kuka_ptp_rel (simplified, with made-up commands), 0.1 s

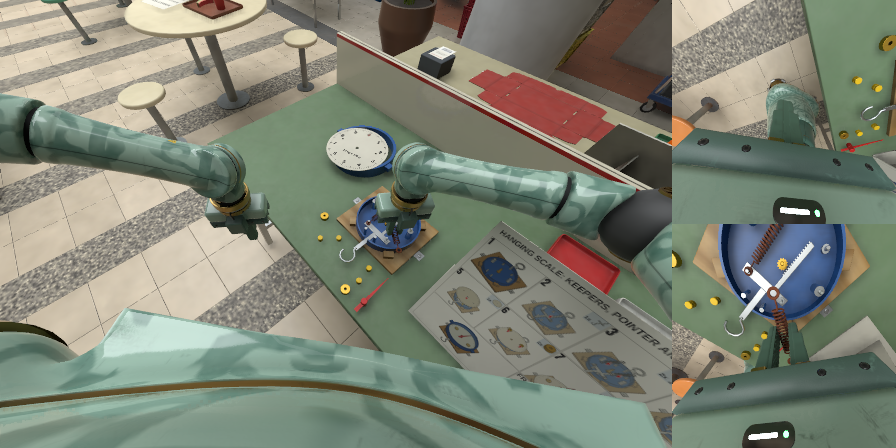R joints 73 24 -92 94 99 -97 87, 436 -79 116, 1 -1 -100, 26 -97 1, 14. L joints 97 53 -125 120 94 -72 106, 360 251 131, 0 0 -100, 26 -97 0, 0. Torso joints 411. Base. Head 9 58. Camera 111 12 633, 52 9 -85, 16 -99 0

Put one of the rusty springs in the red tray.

R: PTP_REL {A1 0.02, A2 -0.13, A3 -0.02, A4 -0.13, A5 0.04, A6 -0.04, A7 0.03}
R: GRIP(7.1)
L: PTP_REL {A1 -0.04, A2 0.10, A3 0.00, A4 -0.07, A5 0.00, A6 0.07, A7 -0.20}
SET_base({forward 0.0, left 0.1, turn_left -0.04})
